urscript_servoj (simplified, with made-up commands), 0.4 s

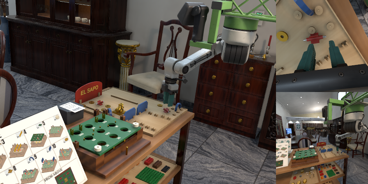R joints 73 89 -122 137 65 -70 7, 670 -95 78, 0 1 -100, -88 47 0, 34. Torso joints 477. Base. Camera -3 1368 720, 48 -80 -35, -84 -54 8
servoj([1.2722, 1.5468, -2.1254, 2.3923, 1.1316, -1.2175, 0.1278])
rq_move(162)
set_torso([0.477])
set_base([0.000, 0.000, 0.0000])

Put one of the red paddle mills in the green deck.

servoj([1.3077, 1.5556, -2.1811, 2.3216, 1.1197, -1.1492, -0.0324])
set_torso([0.479])
set_base([0.000, 0.000, -0.0001])
